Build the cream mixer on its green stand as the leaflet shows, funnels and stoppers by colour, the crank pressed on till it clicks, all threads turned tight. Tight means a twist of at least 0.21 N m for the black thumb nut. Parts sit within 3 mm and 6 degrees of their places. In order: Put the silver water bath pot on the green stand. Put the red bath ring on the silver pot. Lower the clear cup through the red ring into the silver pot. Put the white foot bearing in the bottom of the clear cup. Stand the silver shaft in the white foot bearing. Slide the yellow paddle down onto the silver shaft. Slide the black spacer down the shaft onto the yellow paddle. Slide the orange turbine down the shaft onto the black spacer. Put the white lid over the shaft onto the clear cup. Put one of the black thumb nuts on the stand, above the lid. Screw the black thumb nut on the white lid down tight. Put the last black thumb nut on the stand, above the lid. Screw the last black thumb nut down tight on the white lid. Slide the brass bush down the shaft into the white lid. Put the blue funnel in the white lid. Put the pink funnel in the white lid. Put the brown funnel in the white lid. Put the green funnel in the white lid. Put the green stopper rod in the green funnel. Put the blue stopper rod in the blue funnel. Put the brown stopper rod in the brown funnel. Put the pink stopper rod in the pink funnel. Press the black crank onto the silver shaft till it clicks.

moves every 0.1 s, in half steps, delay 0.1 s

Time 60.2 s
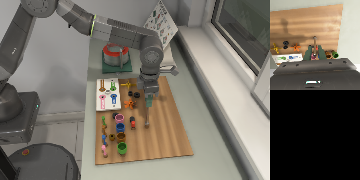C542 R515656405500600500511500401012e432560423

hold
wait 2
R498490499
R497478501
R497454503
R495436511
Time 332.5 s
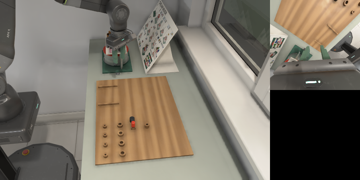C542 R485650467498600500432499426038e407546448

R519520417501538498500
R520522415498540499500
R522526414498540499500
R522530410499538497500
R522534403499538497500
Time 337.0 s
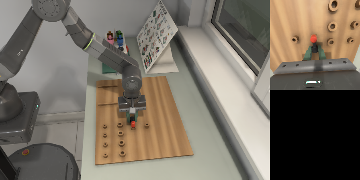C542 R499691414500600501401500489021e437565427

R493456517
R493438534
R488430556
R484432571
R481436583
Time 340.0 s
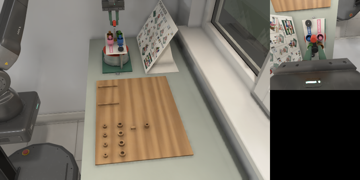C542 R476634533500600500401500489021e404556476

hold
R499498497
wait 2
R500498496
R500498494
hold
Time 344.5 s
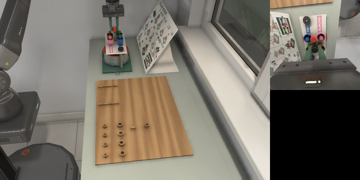C542 R475644535500600500401501489022e405559479

hold
hold
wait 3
R499486497
R499470497
R497446497
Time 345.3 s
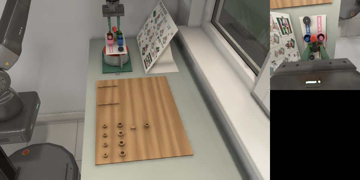C542 R475642535500600500401500489034e405559479

R494428493
R486414488
R477410478500500500540
R469412470500500500540
R467418469500500500540
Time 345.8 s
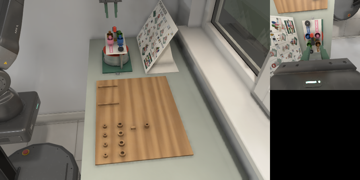C542 R472622532500600500401500489034e401553474

R470432473499500502540
R477448478499500502540
R486474486500500500536
R492492493
R495502496
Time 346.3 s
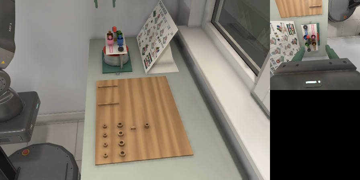C542 R466609526500600500401500489074e395547467

hold
hold
hold
hold
hold
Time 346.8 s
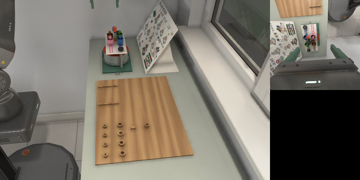C542 R466609526500600500401500489109e395547467

hold
hold
hold
hold
hold
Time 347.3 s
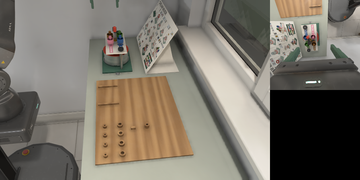C542 R466609526500600500401500489109e395547467

done
